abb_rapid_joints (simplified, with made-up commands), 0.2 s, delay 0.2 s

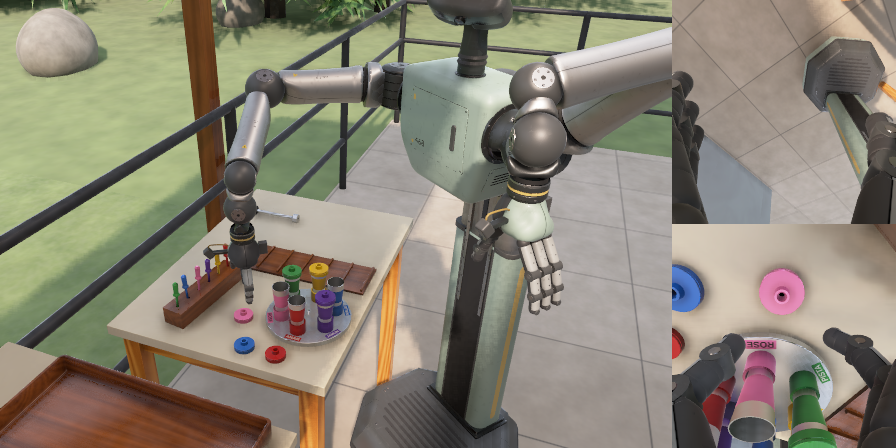R joints 94 26 -120 87 -63 5 -104, 557 -172 93, -1 -1 -100, -26 -97 1, 61, tips 0 -40 145, 23 98 133, 0 38 146, -23 102 129. L joints 15 137 -6 125 -70 43 -146, 337 448 437, 0 0 -100, 0 -100 0, 126, tips 0 76 145, 23 -74 147, 0 -74 147, -23 -74 147. Torso joints 793. Base. Camera 973 967 974, -44 -74 -50, -86 50 1
T_ROB_R: MoveAbsJ [93.6,26.2,-119.7,87.0,-62.6,4.7,-103.8], v10, fine, tool0;
T_ROB_R: g_MoveTo 60.7;
T_ROB_R: Set_thumb [0.0,-40.1,144.7];
T_ROB_R: Set_index [23.0,98.4,132.9];
T_ROB_R: Set_middle [0.0,38.3,146.4];
T_ROB_R: Set_ring [-23.0,102.5,129.1];
T_ROB_L: MoveAbsJ [15.1,136.6,-6.4,125.2,-69.7,42.9,-145.9], v10, fine, tool0;
T_ROB_L: g_MoveTo 126.1;
T_ROB_L: Set_thumb [0.0,75.7,144.9];
T_ROB_L: Set_index [23.0,-74.1,146.5];
T_ROB_L: Set_middle [0.0,-74.1,146.5];
T_ROB_L: Set_ring [-23.0,-74.1,146.5];
Set_torso [793.5];
Set_base [0.0,0.0,0.0];

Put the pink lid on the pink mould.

T_ROB_R: MoveAbsJ [89.8,24.0,-120.9,81.0,-59.5,4.0,-106.6], v150, fine, tool0;
T_ROB_R: g_MoveTo 61.8;
T_ROB_R: Set_thumb [0.0,-40.6,144.7];
T_ROB_R: Set_index [23.0,102.6,128.6];
T_ROB_R: Set_middle [0.0,38.9,146.4];
T_ROB_R: Set_ring [-23.0,102.6,129.0];
T_ROB_L: MoveAbsJ [15.2,136.6,-6.4,125.2,-69.7,42.9,-146.0], v10, fine, tool0;
